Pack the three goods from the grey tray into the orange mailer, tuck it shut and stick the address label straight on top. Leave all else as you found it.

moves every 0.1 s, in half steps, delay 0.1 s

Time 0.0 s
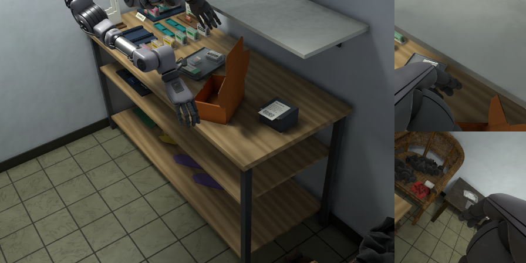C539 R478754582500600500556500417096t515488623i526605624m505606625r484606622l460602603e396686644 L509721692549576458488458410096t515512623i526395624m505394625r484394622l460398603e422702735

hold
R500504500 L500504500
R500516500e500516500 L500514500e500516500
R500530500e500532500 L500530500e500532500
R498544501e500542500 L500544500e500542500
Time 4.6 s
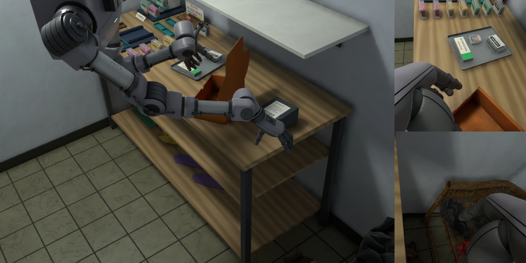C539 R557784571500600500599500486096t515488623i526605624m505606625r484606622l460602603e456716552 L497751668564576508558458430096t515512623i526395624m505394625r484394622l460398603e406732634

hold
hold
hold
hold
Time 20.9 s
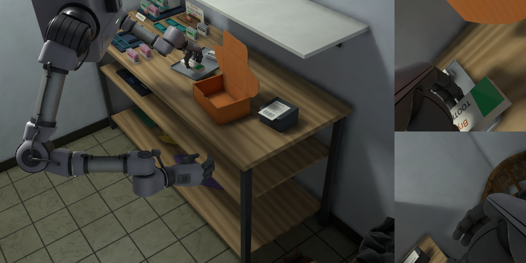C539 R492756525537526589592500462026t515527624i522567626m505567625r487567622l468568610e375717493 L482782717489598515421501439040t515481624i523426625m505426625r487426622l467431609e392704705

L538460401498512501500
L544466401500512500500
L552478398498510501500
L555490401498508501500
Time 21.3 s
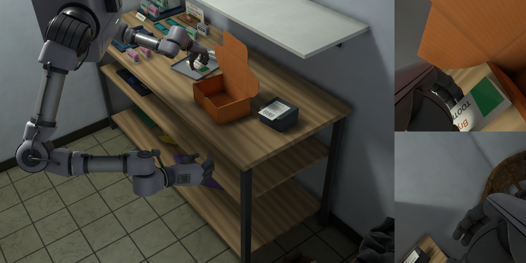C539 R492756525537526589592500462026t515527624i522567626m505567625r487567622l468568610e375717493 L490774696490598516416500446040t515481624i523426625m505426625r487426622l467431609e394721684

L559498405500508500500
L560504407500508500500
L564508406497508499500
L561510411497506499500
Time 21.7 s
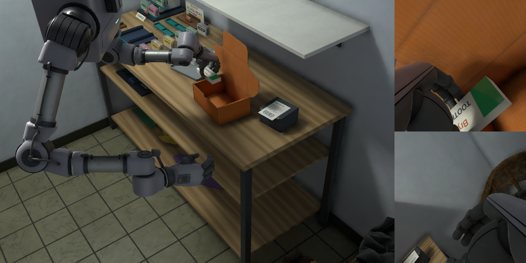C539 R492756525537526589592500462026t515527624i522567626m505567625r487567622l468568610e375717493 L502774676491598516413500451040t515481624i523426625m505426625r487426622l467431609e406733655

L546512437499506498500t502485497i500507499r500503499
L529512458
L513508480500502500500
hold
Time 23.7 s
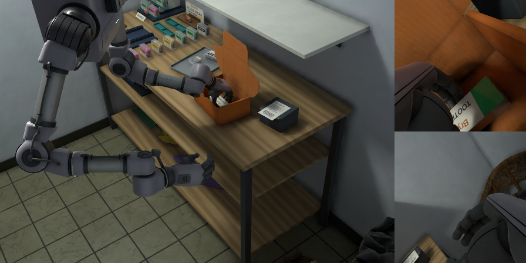C539 R492756525537526589592500462026t515527624i522567626m505567625r487567622l468568610e375717493 L511802663492598515411500454041t515482624i523426625m505426625r487426622l467431609e415734645

Ll500499500
Li500499500m500499500r500499500l500498500
Lt501500500i500499500m500499500r500499500
Lt500502500i500497500m500497500r500497500l499496500
Lt500506500i501494500m500494500r499493500l498492500
Ll498490500
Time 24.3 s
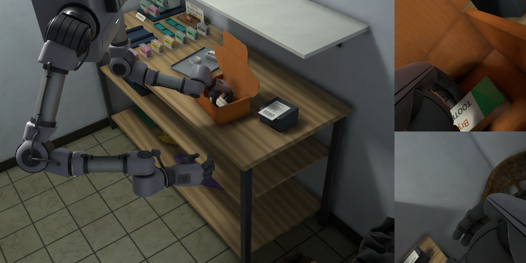C539 R492756525537526589592500462026t515527624i522567626m505567625r487567622l468568610e375717493 L512802663492598515411500454047t515484624i523422625m505423625r487423622l467427609e415734645

Lt500503500i500497500
L500498500
L500486500l500499500
L500468500
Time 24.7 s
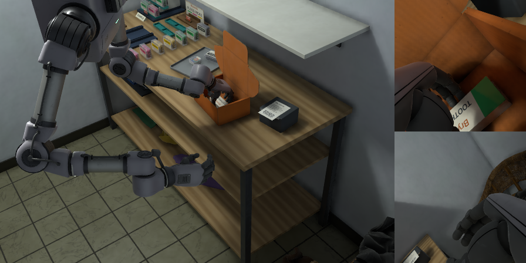C539 R492756525537526589592500462026t515527624i522567626m505567625r487567622l468568610e375717493 L512802663492598515411500454055t515488624i524418625m505419625r486418622l465419609e414734645

L500448500
L500430500i500499500m500499500r500499500l500499500
L500428500t500504500i500496500m500495500r500495500l499497500
L499436503500498500500t500505500i501494500m500494500r499494500l499495500
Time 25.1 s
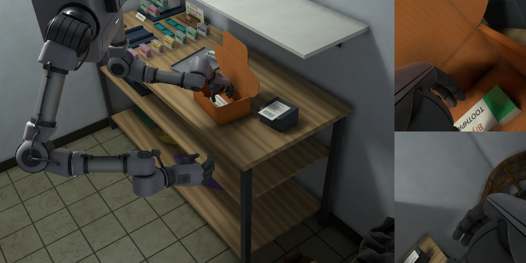C539 R492756525537526589592500462026t515527624i522567626m505567625r487567622l468568610e375717493 L512790663492599515411500454056t515489624i524418625m505418625r486418622l464417609e412734644

L487452516501488497500l499496500
L471464535500476496500i500498500
L455470559500466494500
L446468580501462493500t500501500
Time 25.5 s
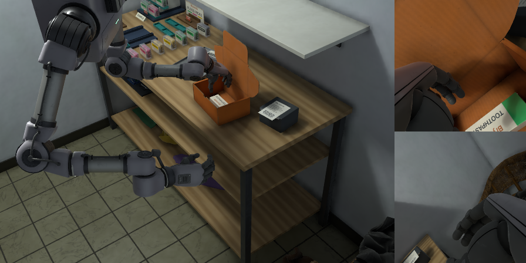C539 R492756525537526589592500462026t515527624i522567626m505567625r487567622l468568610e375716493 L508780668493599514417502444066t515493624i524413626m505413625r486412622l463413609e408733649

L447468588503462492500
L451472588503462490500
L458476588501460491500
L465482585501462491500
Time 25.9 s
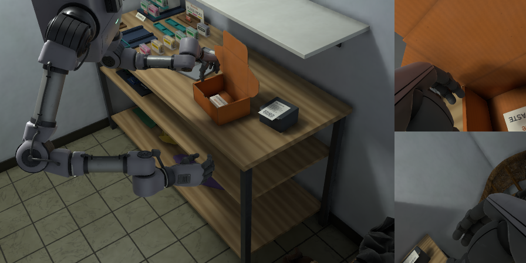C539 R492756525537526589592500462026t515527624i522567626m505567625r487567622l468568610e375716493 L497774686496599513436508424066t515494624i524413626m505412625r486412622l463413609e400729666

L472486582501460491500
L477490578501460491500
L481494576499462492500
L485500575499462492500
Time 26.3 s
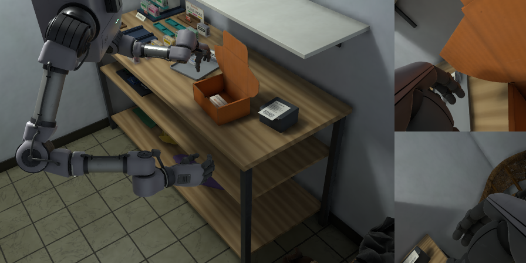C539 R492756525537526589592500462026t515527624i522567626m505567625r487567622l468568610e375716493 L491771702499599512460511409066t515494624i524413626m505412625r486412622l463413609e400723684

L487504576499462492500
L491508575499460492500
L491512575497462493500
L490514573496462491500
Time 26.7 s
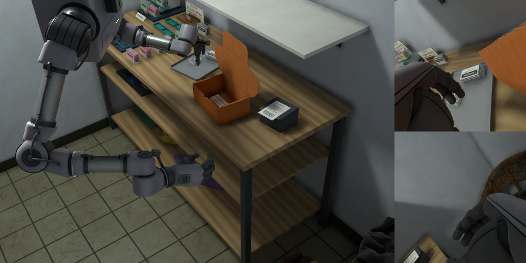C539 R492756525537526589592500462026t515527624i522567626m505567625r487567622l468568610e375717493 L489773718502599511487511401066t515494624i524413626m505412625r486412622l463413609e404716697

L488518578496462491500
L488520578497462493500
L488522578497462493500
L489526580497462493500
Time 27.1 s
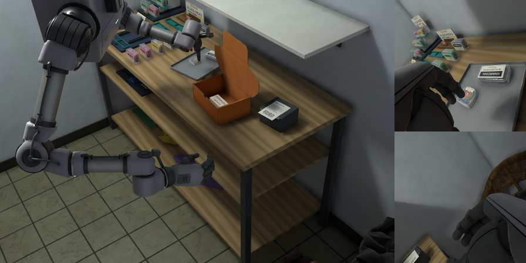C539 R492756525537526589592500462026t515527624i522567626m505567625r487567622l468568610e375717493 L487777734505599508515508401066t515494624i524413626m505412625r486412622l463413609e409709706

L484530584497462493500
L482532585497462493500
L479534582497462493500
L479534577497462493500
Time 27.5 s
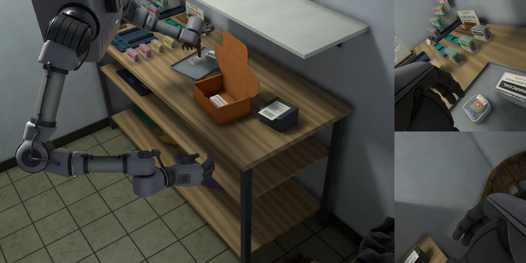C539 R492756525537526589592500462026t515527624i522567626m505567625r487567622l468568610e375717493 L483783752509599508543503410066t515494624i524413626m505412625r486412622l463413609e415707709

L483526554498470494500
L490516530500480496500
L496508510
hold
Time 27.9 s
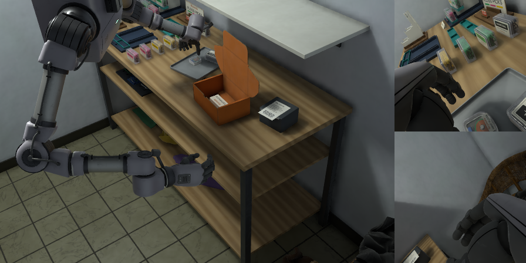C539 R492756525537526589592500462026t515527624i522567626m505567625r487567622l468568610e375717493 L480788762512599508559500419066t515494624i524413626m505412625r486412622l463413609e420708708

L500500500500500500500
hold
hold
L502516499500498500500t500501500i500499500m500499500r500499500l500499500
L504532499500496500500t500502500i500498500m500498500r500498500l500498500
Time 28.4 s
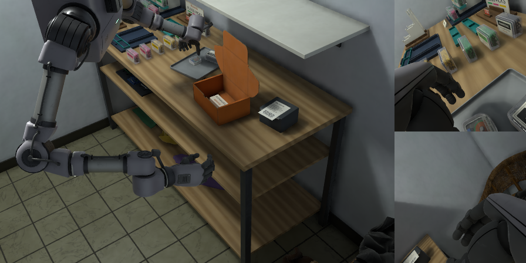C539 R492756525537526589592500462026t515527624i522567626m505567625r487567622l468568610e375717493 L481789762512599508560500420067t515494624i524412626m505412625r486412622l463412609e420709707

L502548495500494500500
L503552497500494500500t500498500i500502500m500502500r500502500l500502500
L501546497t500495500i500504500m500505500r500505500l501504500
L501536497t500495500i500504500m500505500l501503500
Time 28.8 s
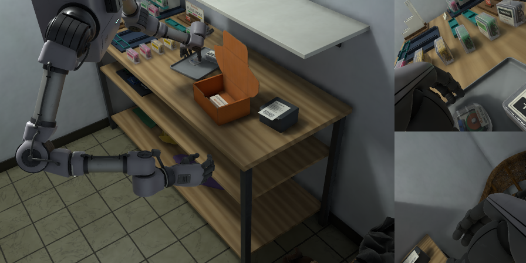C539 R492756525537526589592500462026t515527624i522567626m505567625r487567622l468568610e375717493 L481799761511599508563499422065t515493624i524413626m505413625r486413622l464416611e428715700

L500520500t500495500i500505500m500505500r500505500l500500499
L500510500t500495500i500505500m500505500r500505500l499498498
Lt500496500i500505500m500505500r500505500
Lt500496500i500505500m500505500r500505500
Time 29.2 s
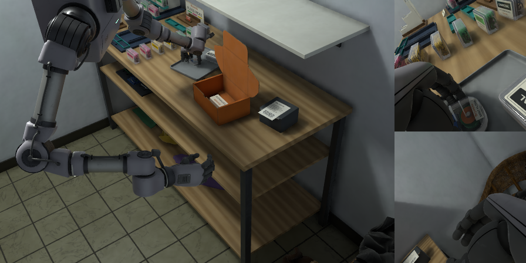C539 R492756525537526589592500462026t515527624i522567626m505567625r487567622l468568610e375717493 L481802761511599508563499422053t515487624i524419626m505420625r486419622l465418610e430717697

Lt500496500i500505500m500505500r500505500l500502499
Lt500501500i500505500m500500499r500505500l501505500
Lt500499500i500501500m500501500r500505500l501506500
Lt500493500i500502500m500502500l501507500
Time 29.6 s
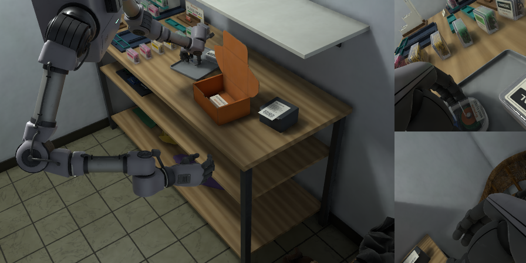C539 R492756525537526589592500462026t515527624i522567626m505567625r487567622l468568610e375717493 L481802761511599508563500422051t515488624i523423626m505422625r487426622l465422609e430717697

Lt501486498i500504499m500504499
Lt501484498i500507499m500504499
Lt501486498m500505499
Lt501486498i499509499m500507499r500502500l500502500
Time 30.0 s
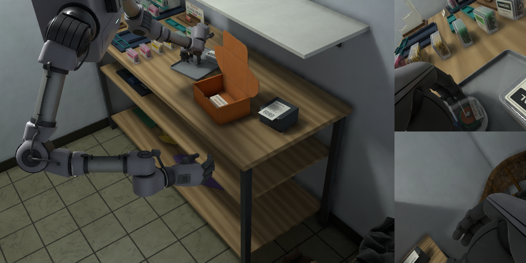C539 R492756525537526589592500462026t515527624i522567626m505567625r487567622l468568610e375717493 L481802761511599509563500422047t515485624i523423625m505422625r487429622l467428609e430717697

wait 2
L500484500
L502470499
L501466497501508502500
L502472488501516502500
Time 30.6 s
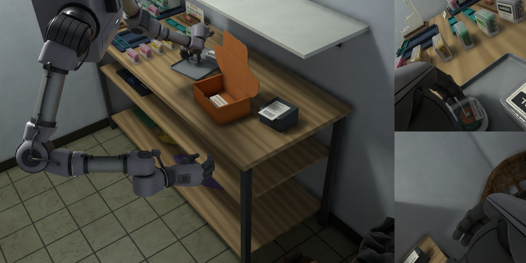C539 R492756525537526589592500462026t515527624i522567626m505567625r487567622l468568610e375717493 L481798761511599509562500422047t515485624i523423625m505422625r487429622l467428609e426715701

L506472467501526502500
L509470447499532503500
L512466433499538503500
L512464426497538503500
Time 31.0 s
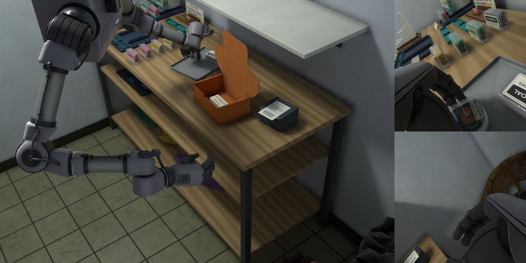C539 R492756525537526589592500462026t515527624i522567626m505567625r487567622l468568610e375717493 L483792753511599507546501411047t515485624i523423625m505422625r487429622l467428609e415712704

L510464423497540503500
L509464421497538503500
L509466419497538503500
L510466418497538503500
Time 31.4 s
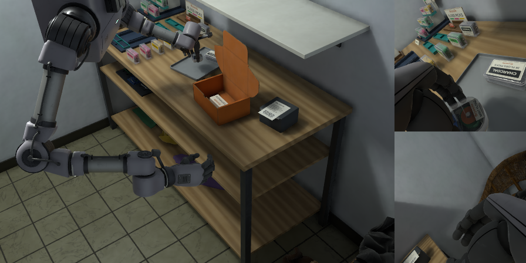C539 R492756525537526589592500462026t515527624i522567626m505567625r487567622l468568610e375717493 L485784737510599503519501402047t515485624i523423625m505422625r487429622l467428609e406709705

L509468421497538503500
L511470420497540503500
L511474420497540503500
L514476421496538501500
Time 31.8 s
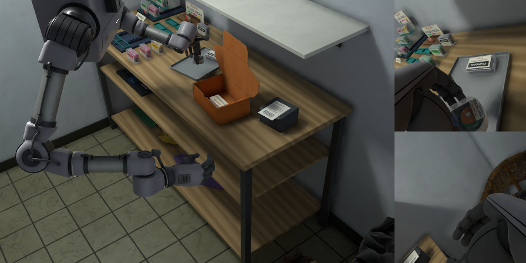C539 R492756525537526589592500462026t515527624i522567626m505567625r487567622l468568610e375717493 L487777720507600499491500400047t515485624i523423625m505422625r487429622l467428609e400711702

L516480422496538500500
L518482422496538500500
L521484418497538499500
L525488417497540497500
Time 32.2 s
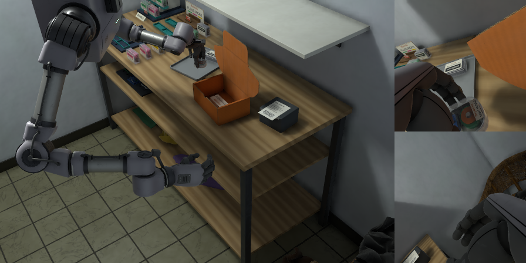C539 R492756525537526589592500462026t515527624i522567626m505567625r487567622l468568610e375717493 L490773703506600495464498407047t515485624i523423625m505422625r487429622l467428609e396717692

L529494417497538497500
L535496415497538497500
L542500410497538497500
L547502408496540495500
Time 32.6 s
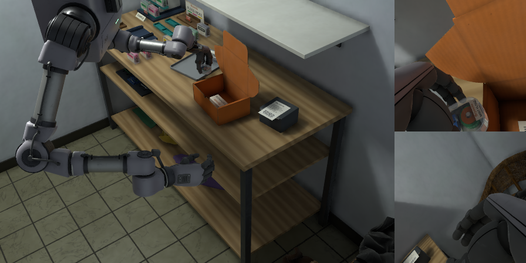C539 R492756525537526589592500462026t515527624i522567626m505567625r487567622l468568610e375717493 L497772685506599492440497420047t515485624i523423625m505422625r487429622l467428609e397726675

L552508410498538494500
L556512409498538494500
L561516409499536496500
L556518419499534496500
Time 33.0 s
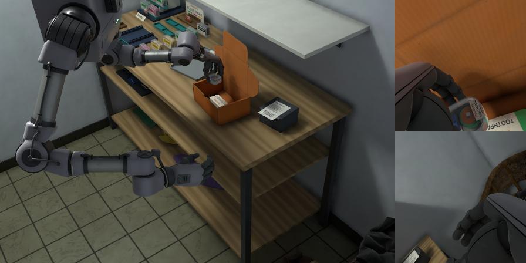C539 R492756525537526589592500462026t515527624i522567626m505567625r487567622l468568610e375717493 L508773666507599489420499440047t515485624i523423625m505422625r487429622l467428609e404732655

L541516445499528496500
L521512472499518498500
L508506493
hold
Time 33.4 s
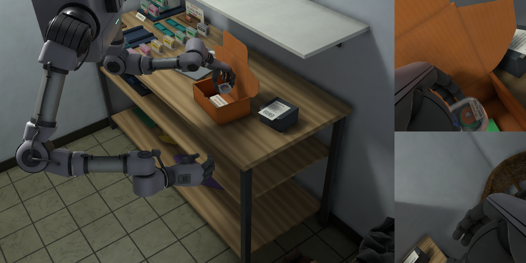C539 R492756525537526589592500462026t515527624i522567626m505567625r487567622l468568610e375717493 L515776656506599488411500454047t515485624i523423625m505422625r487429622l467428609e409733649

L500500500499500498500
hold
hold
L500516500
